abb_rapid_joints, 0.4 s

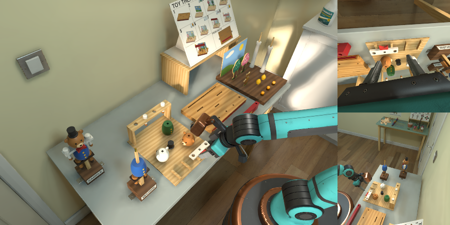R joints -44 -25 135 -17 42 35, 401 262 102, 48 18 -86, -32 95 2, 68. Camera 69 709 875, 54 -42 -73, -62 -79 0
MoveAbsJ [-43.6,-24.7,135.1,-17.3,42.5,35.1], vmax, fine, tool0;
g_MoveTo 68.0;

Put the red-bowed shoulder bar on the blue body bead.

MoveAbsJ [-43.9,-24.6,138.1,-25.3,44.1,51.4], vmax, fine, tool0;
